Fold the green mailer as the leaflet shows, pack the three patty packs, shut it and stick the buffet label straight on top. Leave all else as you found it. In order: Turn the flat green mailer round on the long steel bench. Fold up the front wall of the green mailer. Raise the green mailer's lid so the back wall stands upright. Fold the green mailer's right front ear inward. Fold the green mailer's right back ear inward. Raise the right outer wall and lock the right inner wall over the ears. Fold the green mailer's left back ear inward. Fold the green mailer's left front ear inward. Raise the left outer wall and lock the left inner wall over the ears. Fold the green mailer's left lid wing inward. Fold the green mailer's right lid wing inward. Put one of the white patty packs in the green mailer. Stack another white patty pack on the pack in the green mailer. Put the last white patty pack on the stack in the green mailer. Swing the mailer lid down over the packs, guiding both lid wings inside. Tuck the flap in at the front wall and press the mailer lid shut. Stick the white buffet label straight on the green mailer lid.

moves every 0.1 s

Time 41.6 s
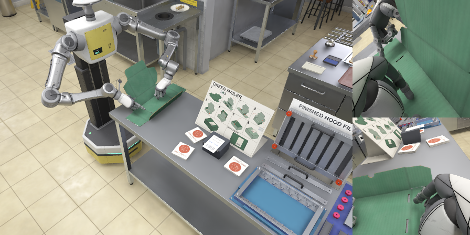C543 R437804607554568550561509421070t509493633i516611635m507547580r489543571e313761569 L473811636500600499569501573014t516470630i517424632m507454579r489457571e491753739

R501512503511489504500 Lt494537501i500464500
R500511503513493504500t500503502i500499501 Lt494536500i500466499
R499511502514498505500 Lt495531498i500468497
R498512501515501506500 Lt496525497
R496517503516501508500i497496501 Lt497521497i499509501
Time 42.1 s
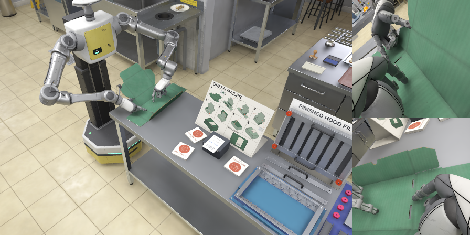C543 R436808609543556571569530435072t509492634i523614634m507547580r489543571e315754567 L471812635503600502569496572061t511496633i517383631m507453580r489457572e491752737

R497520505515501509500t501505501i494494502e510487495 Lt498516497i499521503
Ri489492502e510488495 Lt498513497i499525503
R499519506507500508500t500503501i485494501 Li500527503
Rt500505502i487493502 Lt499506498i501529503
R498519506t500510502i488489502m500500497r501501498 Lt499505499i501531503
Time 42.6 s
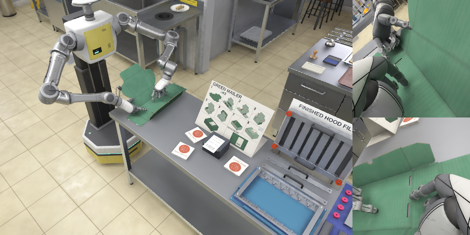C543 R436808609542551575568538437072t509492634i528613635m507547580r489543570e316751565 L470812635502600500570499572062t511500631i515391632m507453580r489457572e491753737

R499518506506500506500t500512502i490487503r501500498 Lt500503499i502533502
R501514506504500502500t500507501i490490502m500500498r501501499 Lt499504499i502535501
R503509506503500499500t499500500i490496501m500500502r501500502 Li503535500
R505504506502501496500t500497499i491500499m500500503 Lt499503500i503536499
R506500504501501495500t500497499i492502499 Li504534499
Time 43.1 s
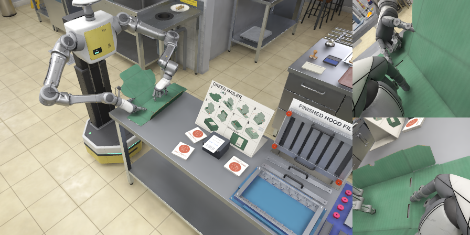C543 R437808610546550574569532435071t509491633i523610636m507547579r489542569e313757568 L471811635499600497569503572058t510503629i514405633m507453580r489457572e491754739

R506497503501502495500i493503498r500501502 Lt500501501i504529499
R507495503502502496500t500498500i495505498r500501502 Lt500498500i504523499
R507495504i495504498 Lt500499500i503514500
R508496504503501500500t500503501i498499500 Lt501497500i503509501
R510497504504500502500t500508502i500494502r500500499 Lt500499501i502504502
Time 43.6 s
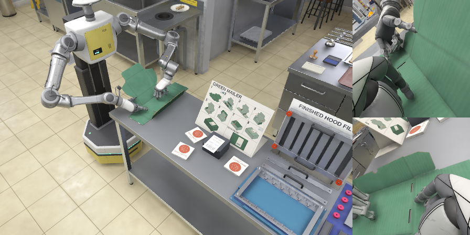C543 R439806611550546573570529434074t509490633i514612634m507547580r490543572e312763570 L471811635499600498569503572049t510504629i517424632m507453580r489457572e491753739

R511497504506499503500t501516503i502485504m500500497r500500497 Lt500497501i501499503
R511498503507498504500t501530503i502474504 Li501494503
R512499502508497505500t502545500i503461501m500500496r500500497 Li501490504
R513500502510496507500t502545499i502466498m500500497r500500497 Lt501497500i501486504
R512502501510497507500t502540496i502478496m500500497r500500497 Lt501496501i501482504
